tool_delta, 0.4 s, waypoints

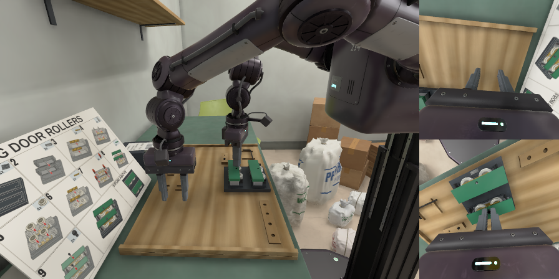R 76 321 619, 0 100 0, -36 0 -93, 7. L -98 318 446, 0 100 0, -100 0 6, 40. Base. Camera 1221, -1 36 93, 100 4 0

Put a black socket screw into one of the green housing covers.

R498499503500500500493 L500500500500500500500 B500500500
